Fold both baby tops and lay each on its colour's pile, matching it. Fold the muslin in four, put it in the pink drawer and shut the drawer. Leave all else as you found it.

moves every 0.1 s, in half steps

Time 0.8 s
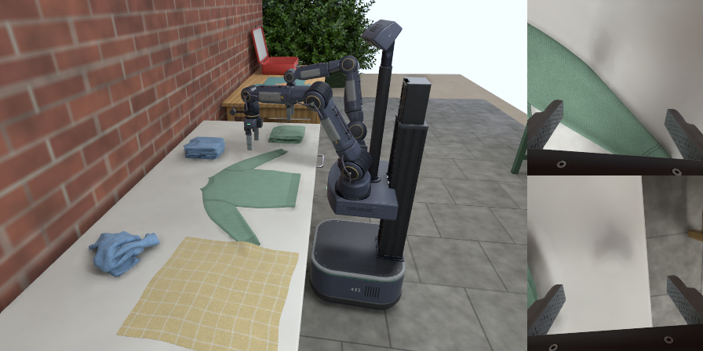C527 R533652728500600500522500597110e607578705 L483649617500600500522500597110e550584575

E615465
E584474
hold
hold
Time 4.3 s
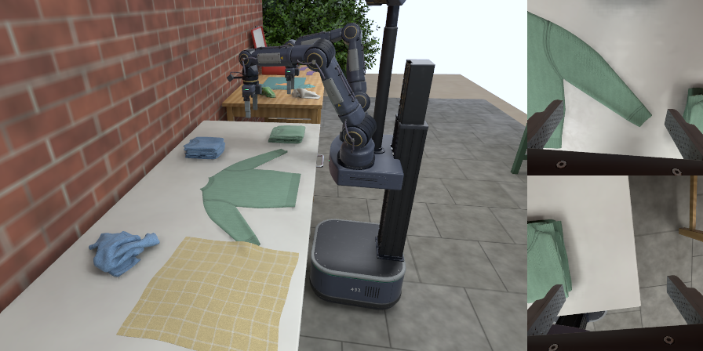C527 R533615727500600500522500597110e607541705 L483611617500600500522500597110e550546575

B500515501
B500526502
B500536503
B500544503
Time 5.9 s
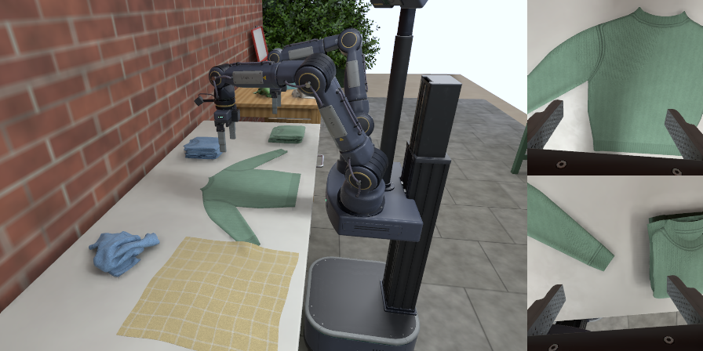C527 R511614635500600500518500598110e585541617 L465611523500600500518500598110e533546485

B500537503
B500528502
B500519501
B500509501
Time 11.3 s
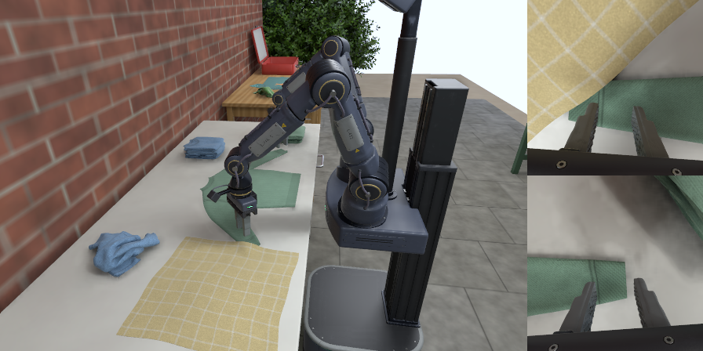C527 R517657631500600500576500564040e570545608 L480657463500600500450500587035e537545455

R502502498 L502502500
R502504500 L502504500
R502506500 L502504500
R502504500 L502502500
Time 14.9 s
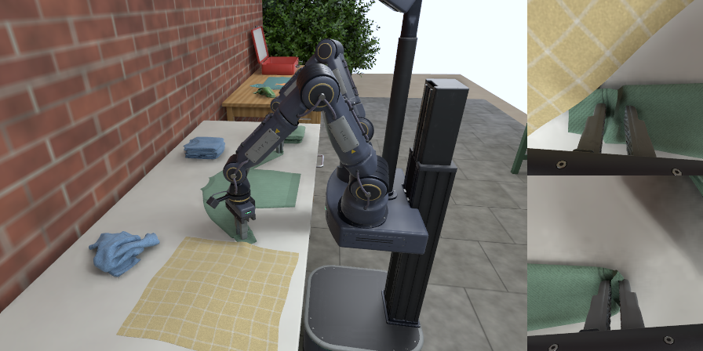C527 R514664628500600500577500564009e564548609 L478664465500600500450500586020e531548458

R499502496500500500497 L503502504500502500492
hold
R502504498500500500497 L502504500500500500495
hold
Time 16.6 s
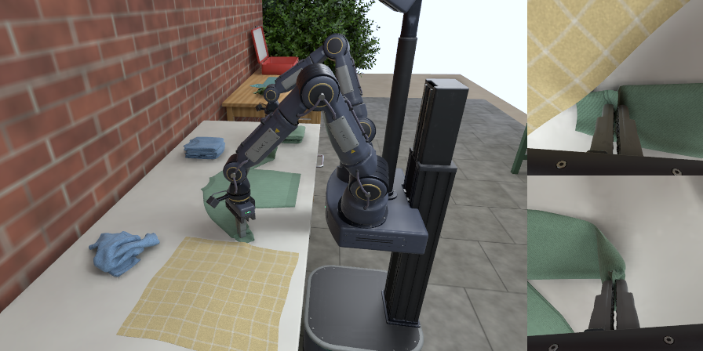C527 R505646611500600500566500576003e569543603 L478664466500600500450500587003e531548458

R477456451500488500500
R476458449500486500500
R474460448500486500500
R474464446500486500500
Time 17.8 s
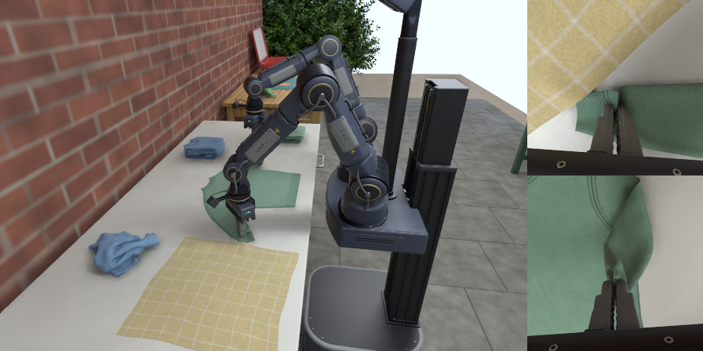C527 R487632574501600500538500593003e559544593 L478664466500600500450500587003e531548458

R471520440500484500500
R473524442500484500500
R474528446498486502500
R476534447498486502500
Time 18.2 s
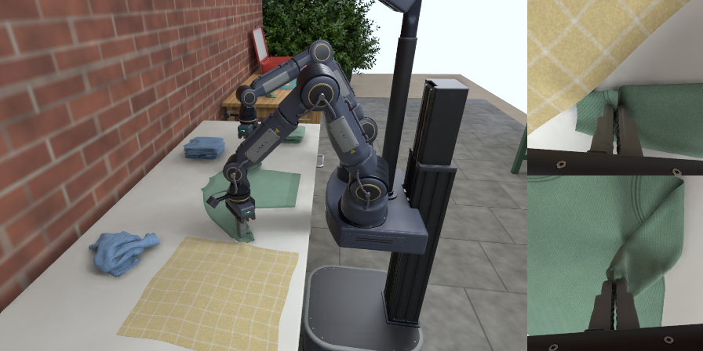C527 R482637564501600500529500596003e550547587 L478664466500600500450500587003e531548458

R476538447500486500500
R476542447500486500500
R477540451500486500500
R479542453500488500500
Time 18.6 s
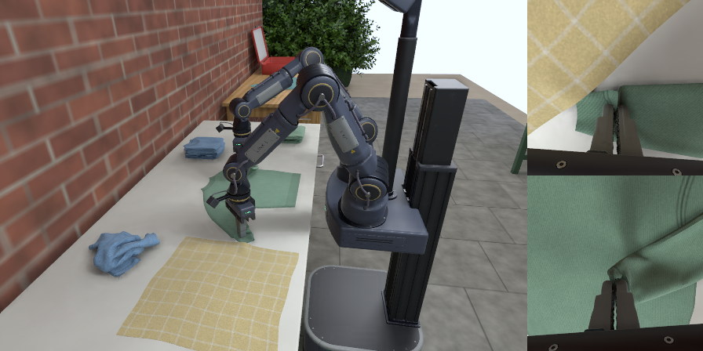C527 R476646553501600500518499598003e540552581 L478664466500600500450500587003e531548458

R479544453498488502500
R480546455498488502500
R480546457500488500500
R481540461500488500500
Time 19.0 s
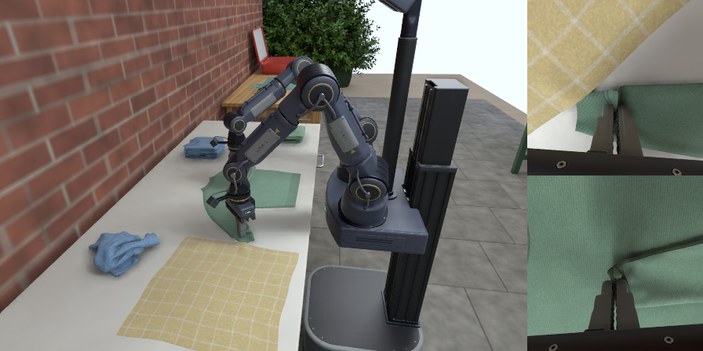C527 R471657542501600500509499600003e532559575 L478664466500600500450500587003e531548458

R484536466500490500500
R489528474500494502500
R493518483498496502500
R498508490
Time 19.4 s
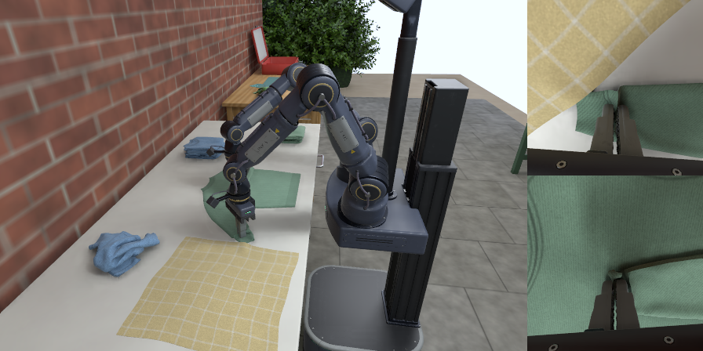C527 R469662537500600500504500600003e528564570 L478664466500600500450500587003e532548458

R500502498500498500500
hold
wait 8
R502498500500500500535
R501498496
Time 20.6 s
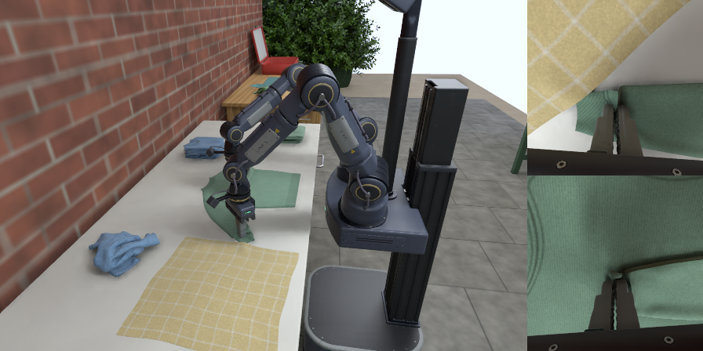C527 R469662536501600501504499600003e527564570 L478664466500600500450500587003e531548458

R501496492
R500494488
R500492488
R501488492
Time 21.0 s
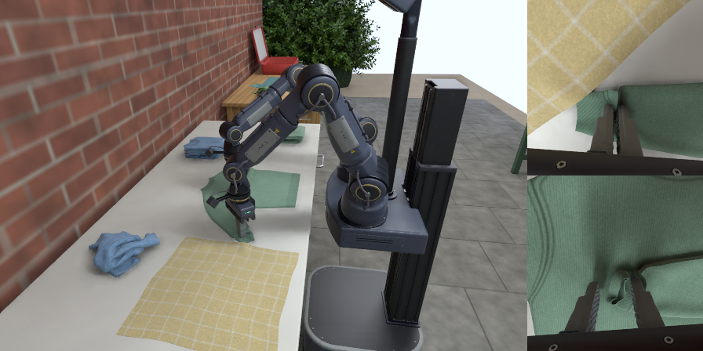C527 R468661534501600501504499600038e527565569 L478664466500600500450500587003e531548458

R502476498
R507462503498502500500
R516452511
R528448521500504502500
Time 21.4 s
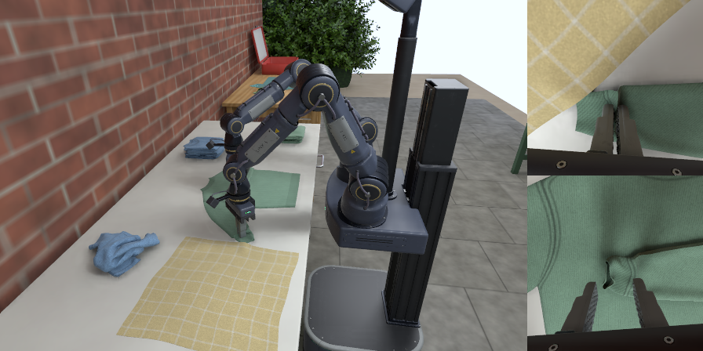C527 R470653535500600500505500600038e530561570 L478664466500600500450500587003e532548458

R543460533500504502500
R555476543500506500500
R558488548
R560490548500504500500
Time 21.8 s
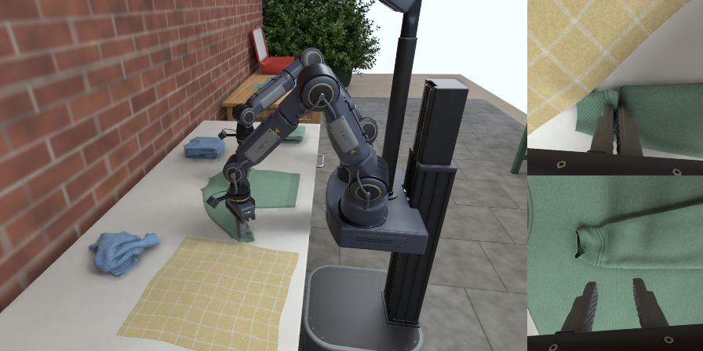C527 R481648544500600500508500600038e540552577 L478664466500600500450500587003e531548458

R560492548500504500500
R559494546500504498500
R563496543500504498500
R564498541500504500500
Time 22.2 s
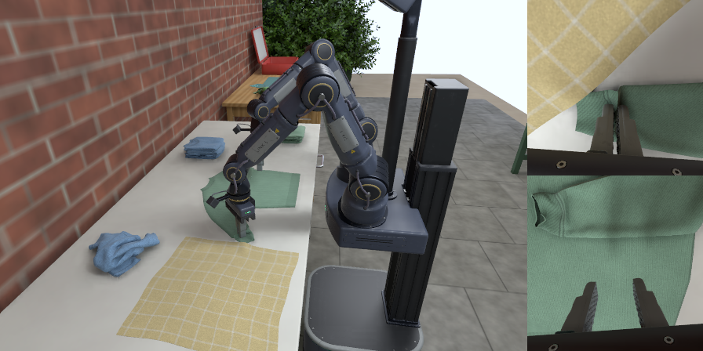C527 R492647553500600499511501599038e550546584 L478664466500600500450500587003e531548458

R564502537500504500500
R563506535500504500500
R567508532500504500500
R569512532
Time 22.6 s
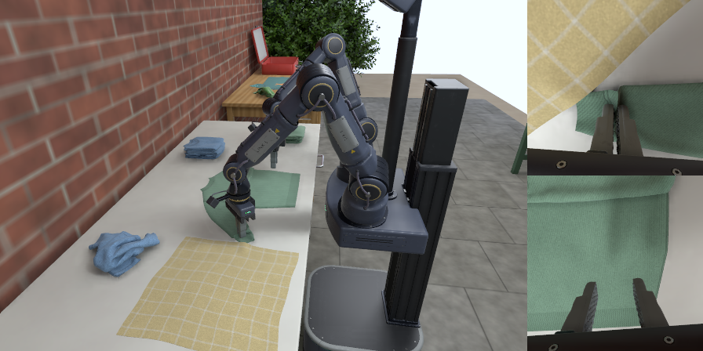C527 R508649561499600499514501599038e561542590 L478664466500600500450500587003e531548458

R568516528502504498500
R566518527
R561518521500502500500
R554518518500502500500
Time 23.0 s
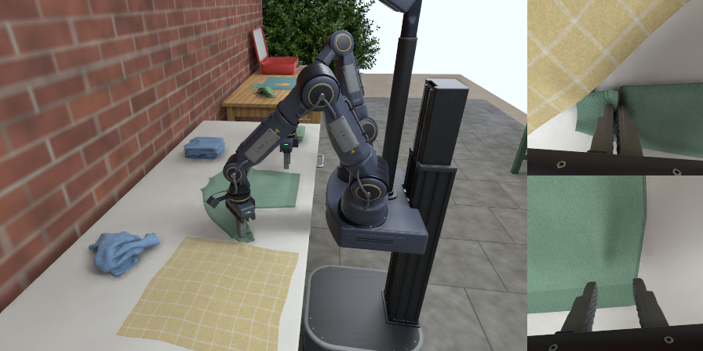C527 R521653566500600499516501599038e570540594 L478664466500600500450500587003e531548458

R541514515500502500500
R526510509500502500500
R515504503
hold
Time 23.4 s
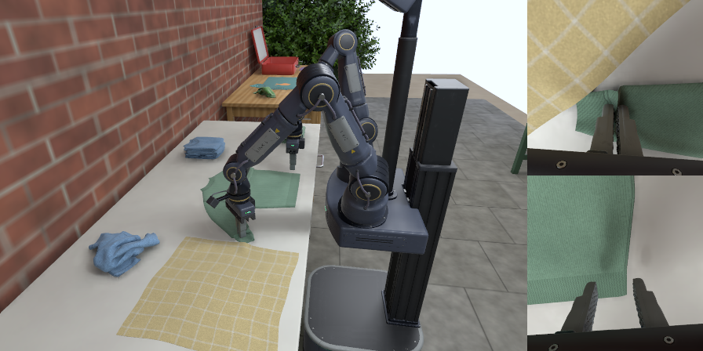C527 R526655568500600500517500598038e573540595 L478664466500600500450500587003e531548458

hold
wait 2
L502492510500502500500
L500480522500506500500
L498464535500510500500
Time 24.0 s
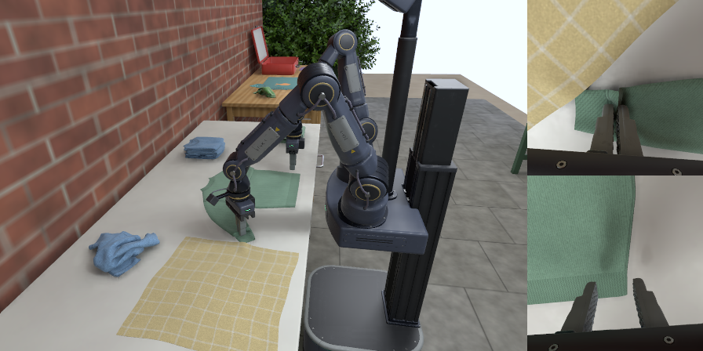C527 R525655568500600500517500598038e573540595 L478662468500600500452500588003e532547458

L498454543500514500500
L497450547500514500500
L497452547500514500500
L497454549500514500500
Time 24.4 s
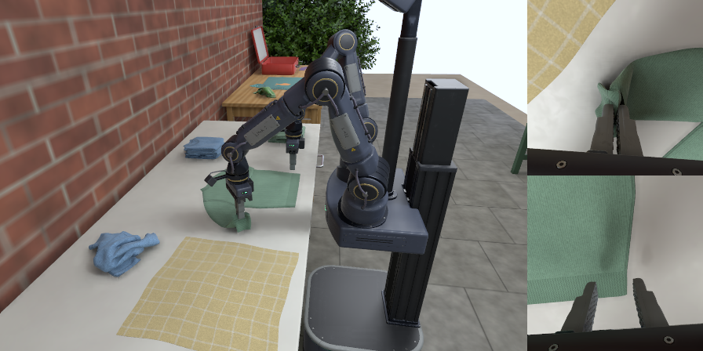C527 R526655568500600500517500598038e573540595 L477652478500600500461500592003e536545460

L495454550500516500500
L495456552500516500500
L496458554502516500500
L496464556502516500500
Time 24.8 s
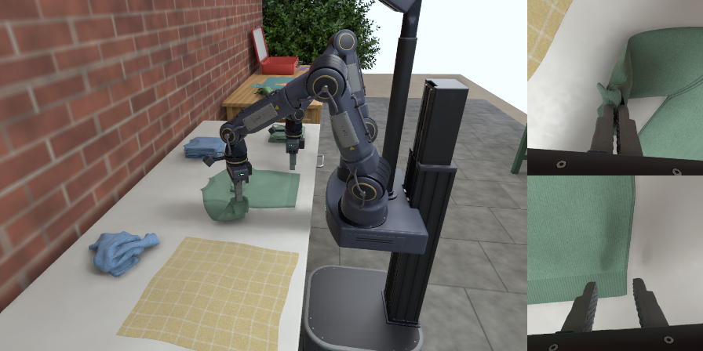C527 R526655568500600500517500598038e573540595 L476643489500600500472500596003e538544463

L494468558500518500500
L495472562500518500500
L495478562500520500500
L495488564500520500500
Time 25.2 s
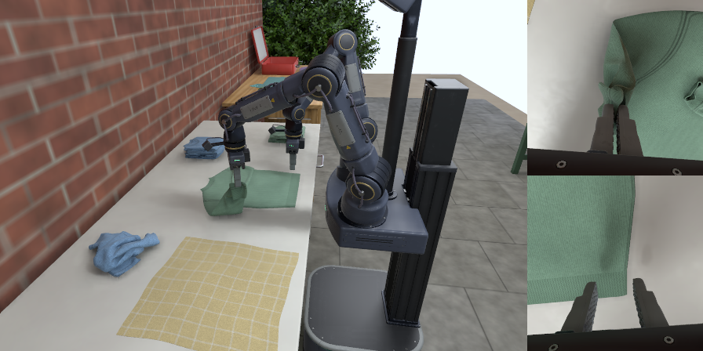C527 R526655568500600500517500598038e573540595 L474637500500600500483500598003e536544467

L494496568500520502500
L494506566500520502500
L494512564500520500500
L495522562502518500500
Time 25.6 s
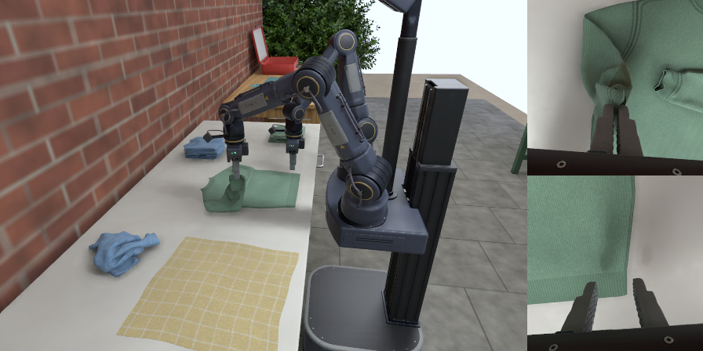C527 R526655568500600500517500598038e573540595 L472638516500600500500500600003e531547475

L495528560502518500500
L496532556500518502500
L496534554500516502500
L497538551500516500500
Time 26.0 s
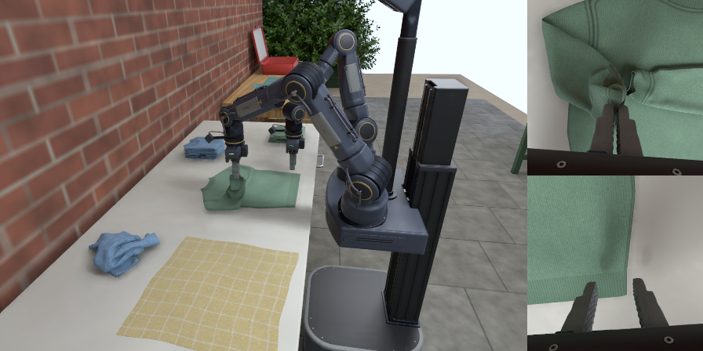C527 R526655568500600500517500598038e573540595 L471645528500600500512500599003e525551483

L495542552500516500500
L495544552502516500500
L497542547502514500500
L498540543500514502500
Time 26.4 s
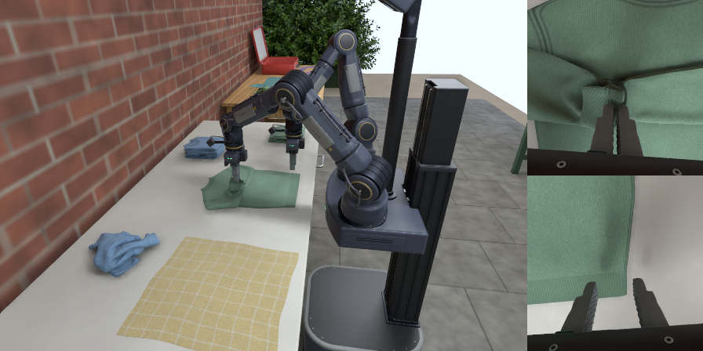C527 R526655568500600500517500598038e573540595 L470654539501600500523500597003e519558491

L497536537500512502500
L499526527500508500500
L499518518500506500500
L502508510
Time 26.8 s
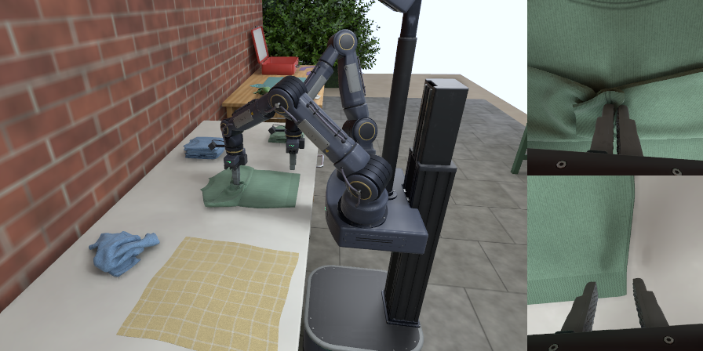C527 R526655568500600500517500598038e573540595 L469660545501600500529500596003e516562496

hold
hold
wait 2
L502498500502500500534
hold
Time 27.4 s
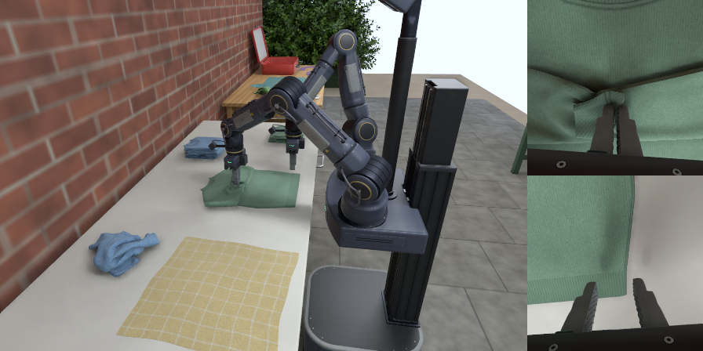C527 R526655568500600500517500598038e573540595 L469660546500600500530499595005e516563496

L501496504
L501492508
L503486508
L503480506
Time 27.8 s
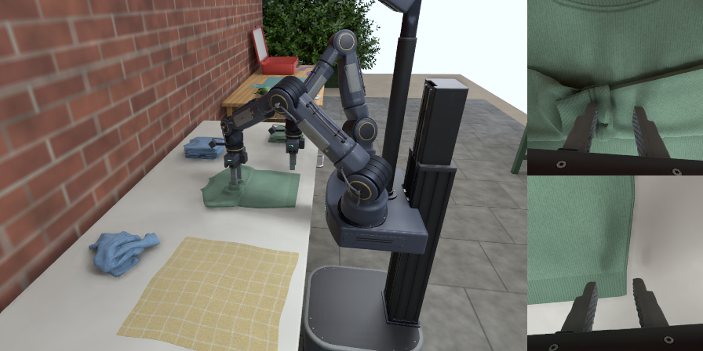C527 R526655568500600500517500598038e573540595 L469659547500600501530499595037e516562497

L503470506
L502462510
L499460527500502502500
L498468547
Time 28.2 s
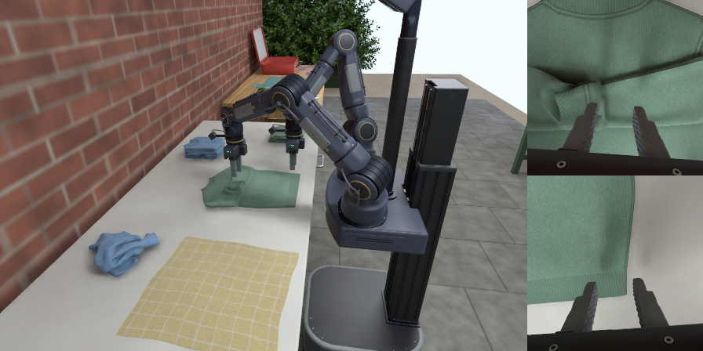C527 R526655568500600500517500598038e573540595 L469651552500600501531499595037e518561498

L497482564
L495492574
L496498576
L496500578
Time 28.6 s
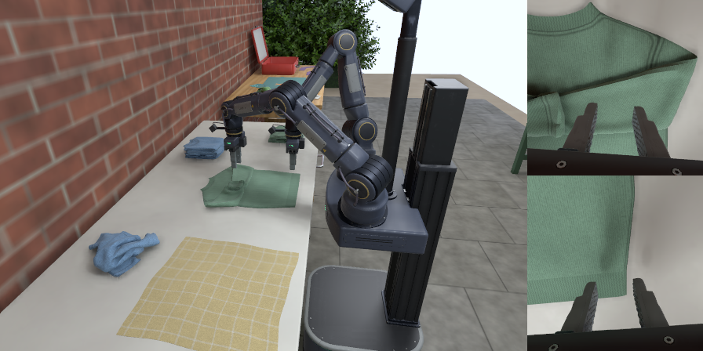C527 R525655568500600500517500598038e573540595 L468650565500600500531500595037e517568508

L498504576
L499508571
L499518563
L499524551
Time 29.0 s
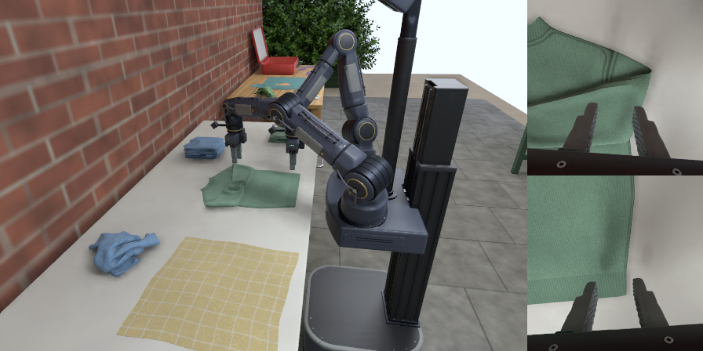C527 R526655568500600500517500598038e573540595 L467653582500600500531500595037e516580521

L501524536
L500516524
L502508510
L502502502
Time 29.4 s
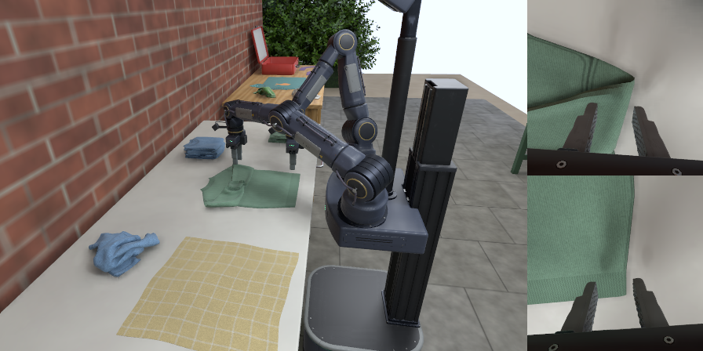C527 R526655568500600500517500598038e573540595 L467656587500600500531500595037e516588526

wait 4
L499498496
hold
hold
hold
R504504499500500500492 L502504500500500500496
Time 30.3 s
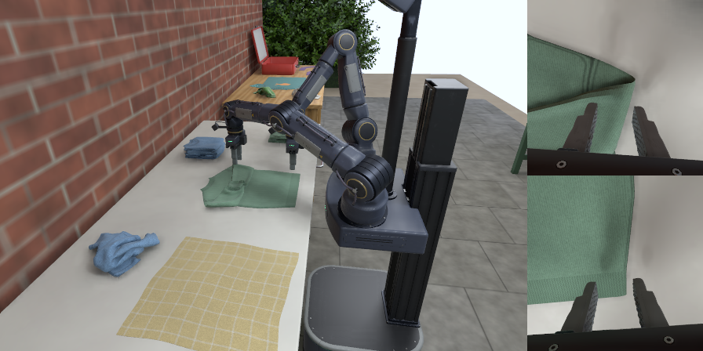C527 R526655568500600500517500598038e573540595 L466656587500600501531500595037e516588526

R507516503 L503514504500502500500
R507524507502500500500 L501522508500504500500
R507526507 L501524508500504500500
R505518505 L501518504500504500500
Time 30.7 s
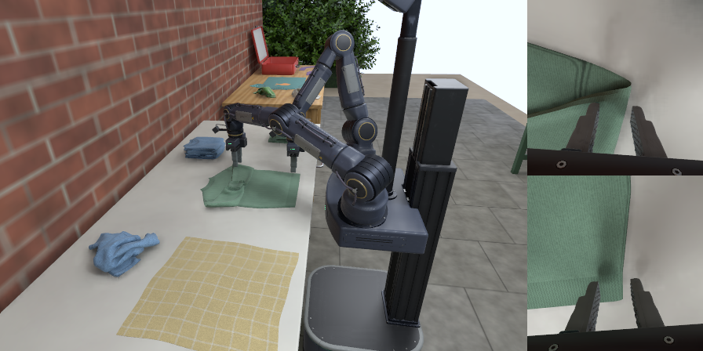C527 R527659570500600500517500598030e570540594 L466660588500600500533500594033e516591528

R504508501500500500497 L500512502
R502502498 L500506500
R502502498 L502506498
R502504498 L504506497
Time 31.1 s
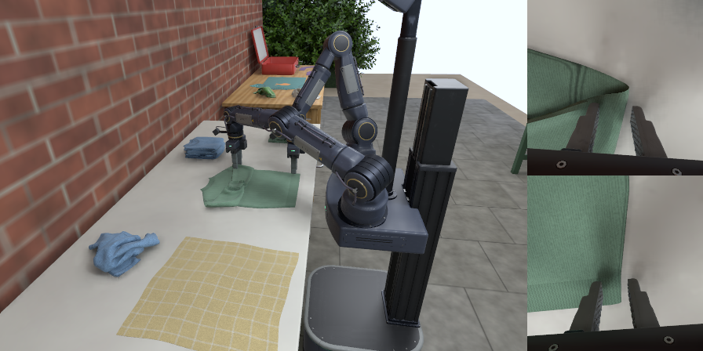C527 R527661570500600500517500598027e569540594 L466663589500600500534500594033e516593529

R502504498 L502506498
R502504498 L502506498
R502504498 L502506498
R502504500 L502506498
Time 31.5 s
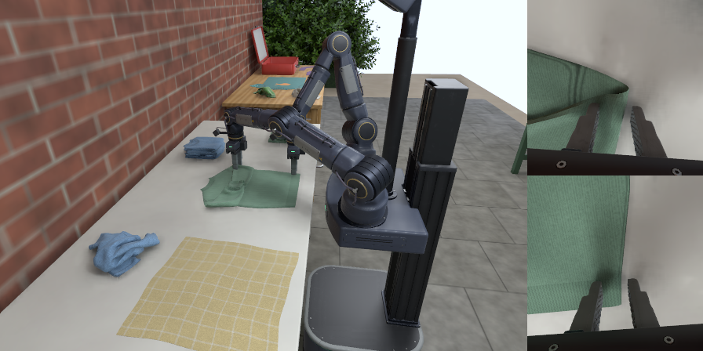C527 R527662570500600500517500598027e567541594 L466663589500600500534500594033e516593529

R502504500
hold
R500500498
hold
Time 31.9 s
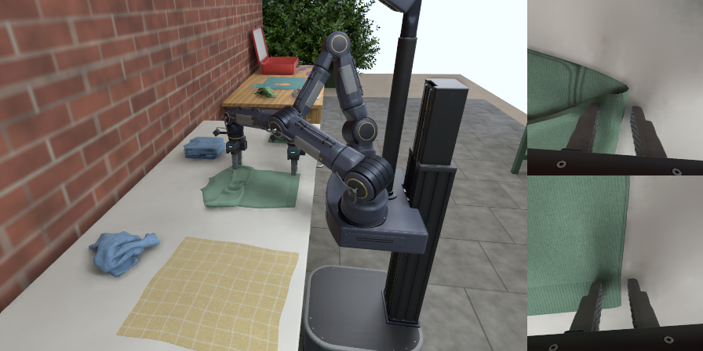C527 R527663570500600500517500598027e567541593 L466663589500600500534500594033e516593529

hold
hold
R502500498
R502504498
R502506498
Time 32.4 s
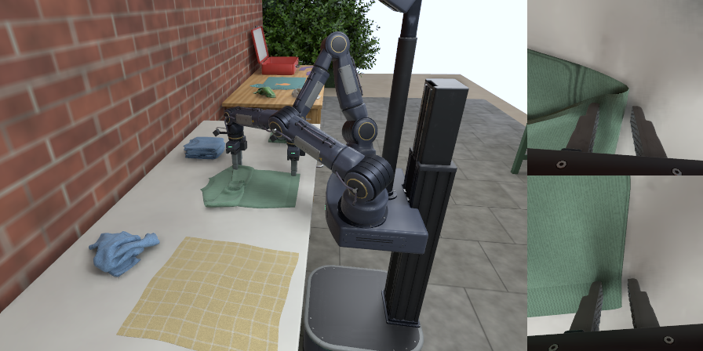C527 R527664570500600500517500598027e566541593 L466663589500600500534500594033e516593529

R502506500
R502506500
hold
R502504500
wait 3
R502502498502500500492 L502506498500500500492
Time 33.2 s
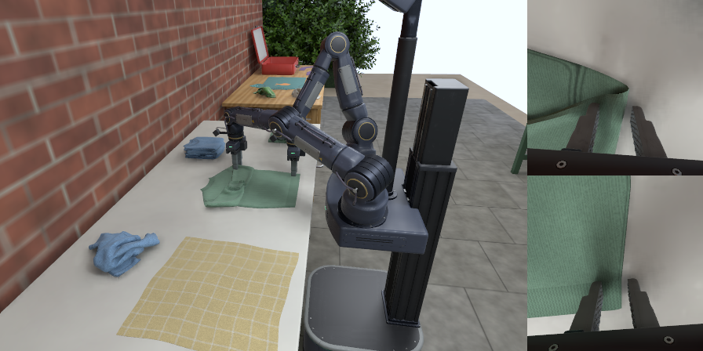C527 R527664570500600500517500598027e566541593 L466663589500600500534500594033e516594529

L501506496
R501504496 L501506494
R501502494 L498506490
R501502494502500500492 L498506488
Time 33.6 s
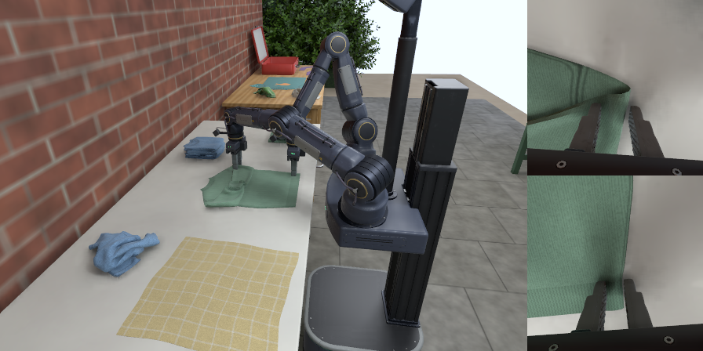C527 R527664569500600500517500598018e566541593 L466663588499600500534500594025e516593528

R501504492 L500506490500500498492
R501504492500500500496 L498506488
R501502492 L499504492500500500492
R501502494500500500497 L499504492
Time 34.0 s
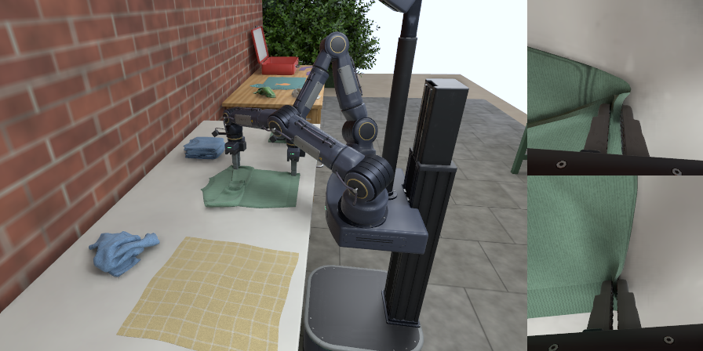C527 R527664568500600500518500598004e565541592 L465663587500600499534501594010e515592527

L501506494502500500496
R501504496
L501504496500500500497
hold
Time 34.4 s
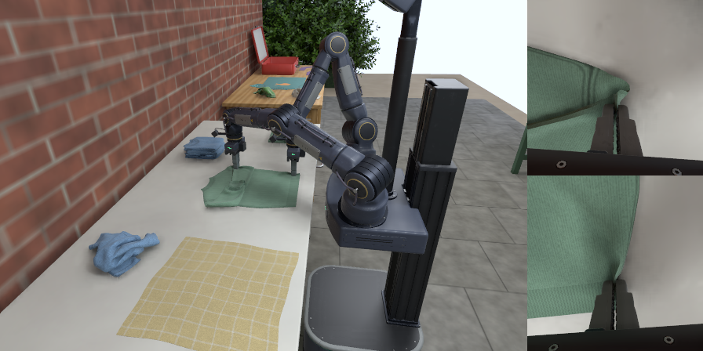C527 R526664568500600500518500598002e565541592 L465663586500600500534500594003e515591527

hold
R501500496 L501498494
R501494494 L500490490500498500500
R501488492 L499480486500496500500
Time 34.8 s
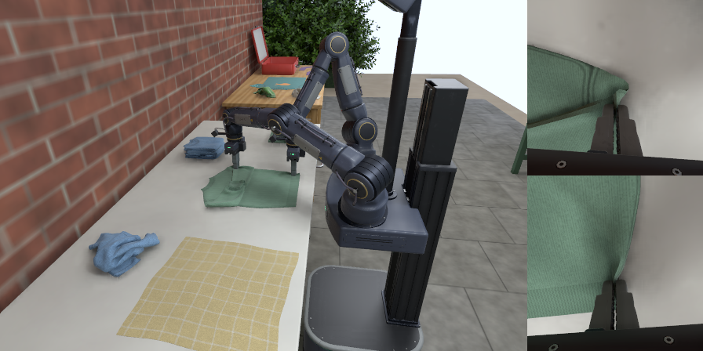C527 R526663567500600500518500598002e565541592 L465663585500600500534500594003e515590526

R502482491 L499470484500496500500
R502480489 L499468482500496500500
R500480488500502500500 L498470480500496500500
R498482488 L498472478500496500500
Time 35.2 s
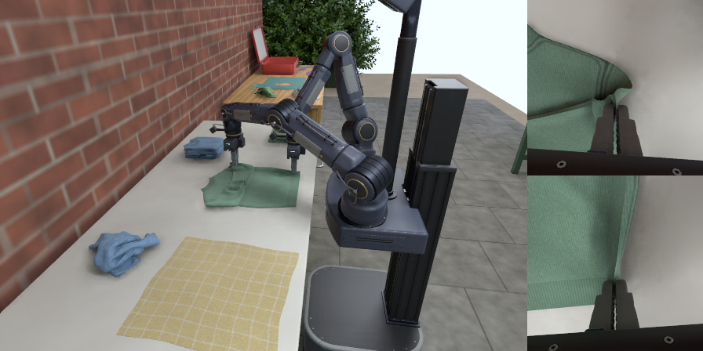C527 R526660565500600500518500598002e568540592 L464657582500600500531500595003e515585523

R500482488 L498472476500494500500
R499484486 L497476474500494498500
R499484484502502500500 L497476472500494500500
R499486484 L497480470500494500500
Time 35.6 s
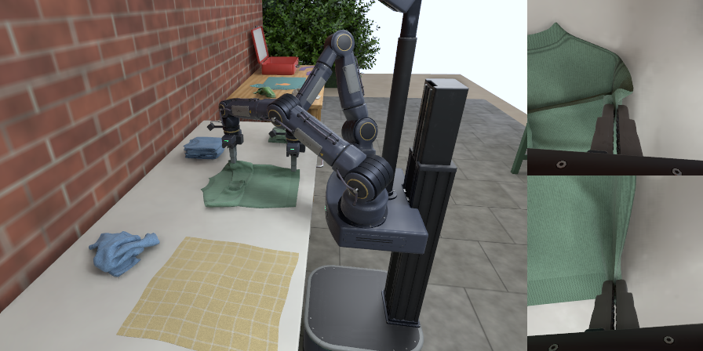C527 R526657563500600500519500598002e570540592 L464652578500600499527500596003e515580519

R499490484 L496482468500492500500
R499494484 L494492469500492500500
R499498482500502500500 L494498469500492500500
R499504482 L496506468500492500500
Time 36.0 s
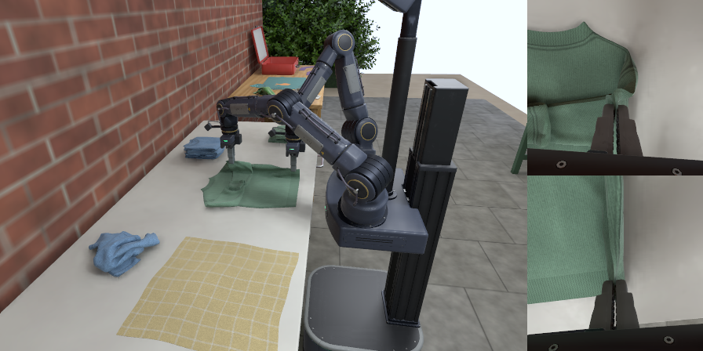C527 R525655560500600501520499598002e569539591 L462650571500600499521501598003e515575515

R499508482500502500500 L496512468500492500500
R499510484 L494516469500492500500
R499512486 L495520472500494500500
R502514487500502500500 L498522476500494500500
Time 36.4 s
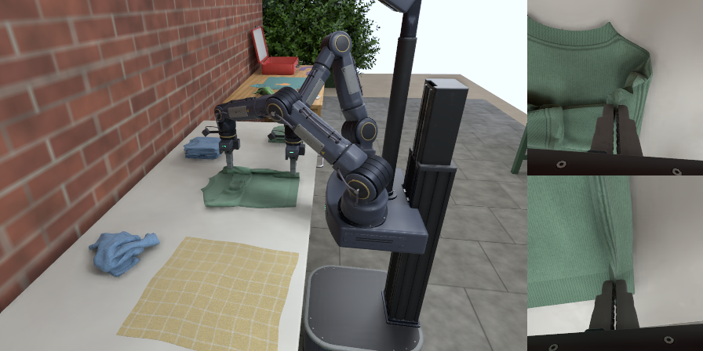C527 R525657556500600501521499598002e566540588 L461653564500600499516501599003e514573511

R502516487 L498524478
R500514490 L498522480500496500500
R501512492 L499520484502496500500
R499510494 L500516490
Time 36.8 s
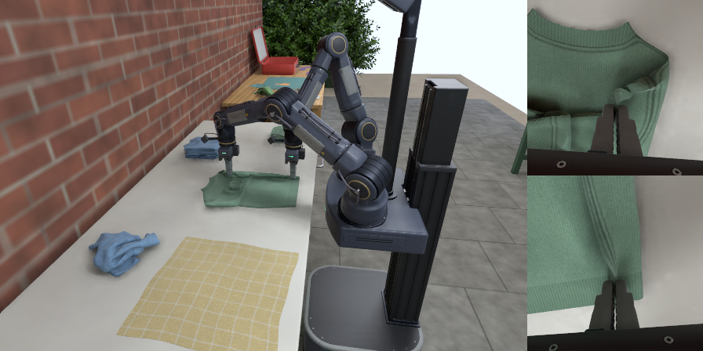C527 R525660554501600501522499598002e562541586 L460658560501600500513500599003e513573509

R501508496 L501510494500498500500
L501504496
R502500500
hold
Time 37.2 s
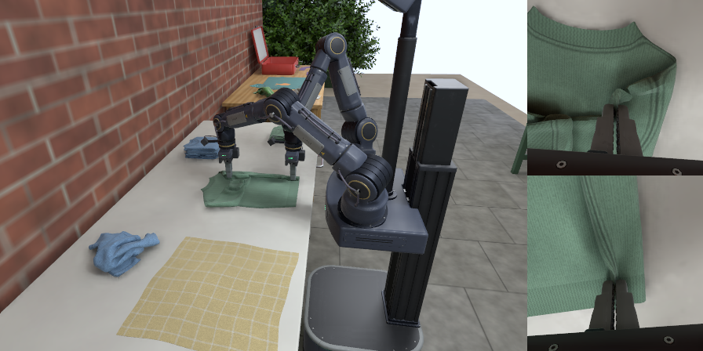C527 R525661554501600501522499598002e561541585 L460660560501600500512500599003e512573509

hold
R501498494 L501498494
R500500488 L500498490
R499500484 L497498484
R498500480 L496498480
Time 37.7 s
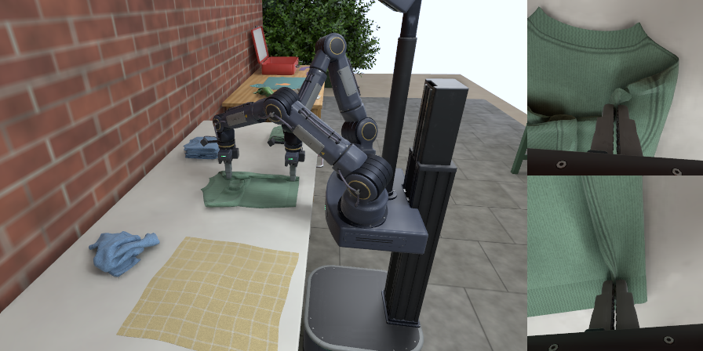C527 R524662552501600501522499598002e560541584 L460660558501600500512500599003e512573507

R498500480 L498498480
R499500482 L499498482
R497498486 L499498486
R499498492 L500498490
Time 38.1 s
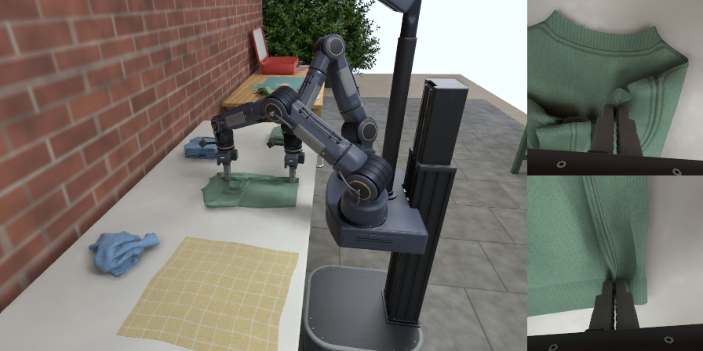C527 R524662549501600501522499598002e559542582 L459660554501600500512500599003e512571505

R501500496
hold
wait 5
L504500499
hold
